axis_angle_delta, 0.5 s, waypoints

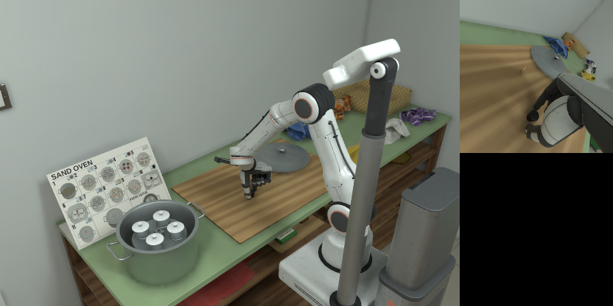R 586 -65 37, -2 0 -100, 41 -91 0, 22, tips 21 36 177, 21 98 178, 9 61 105, -14 57 94, -31 55 85. Base. Camera -504 925 1110, 67 -54 -51, -64 -77 -2

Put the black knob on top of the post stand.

position: 0.0 0.0 -0.6; rotation: -0.14 -0.92 -0.36 0.3; gripper: 2.2; thumb: 0.1 0.1 0.0; index: 0.0 -0.3 0.0; middle: 0.0 0.0 0.0; ring: 0.0 0.0 0.0; little: 0.1 0.1 -0.1
base: 0.0 0.0 0.0
